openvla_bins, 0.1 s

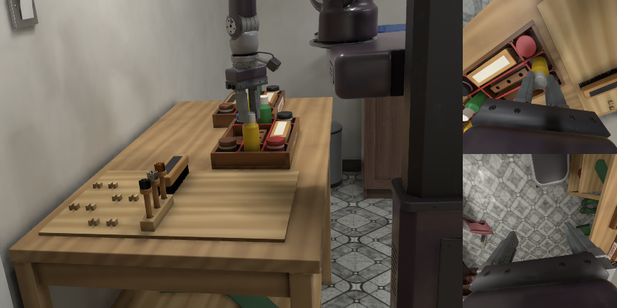R 584 -340 1213, 8 94 33, -99 4 11, 94. L 45 -97 1319, 9 94 32, -79 26 -56, 27. Base. Camera 480, -8 -94 -33

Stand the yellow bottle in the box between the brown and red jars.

128 128 128 128 128 128 255 128 131 129 128 128 128 1 128 128 128
